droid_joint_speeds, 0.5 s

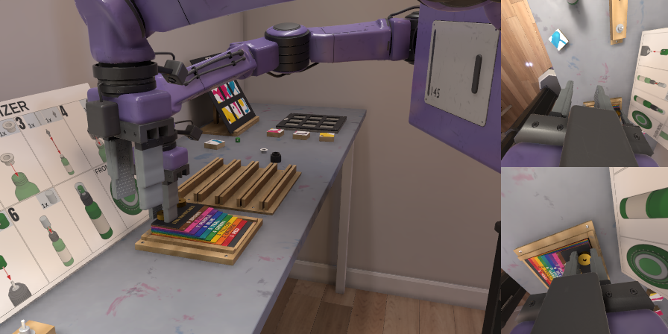R joints 88 10 78 52 -55 -94 15, 623 -69 916, -1 0 -100, 82 -57 -1, 23. L joints 119 21 46 63 -22 -93 98, 629 201 1062, 0 0 -100, 69 -72 0, 42. Torso joints 789. Base. Camera 553 752 1273, -11 -94 -32, -99 11 -1

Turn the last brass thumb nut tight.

[0.11, -0.02, -0.24, 0.01, 0.16, 0.15, 1.82, 0.87, -0.01, 0.00, 0.00, 0.00, -0.01, 0.01, 0.00, 0.55, 0.004, 0.000, 0.000, 0.000]
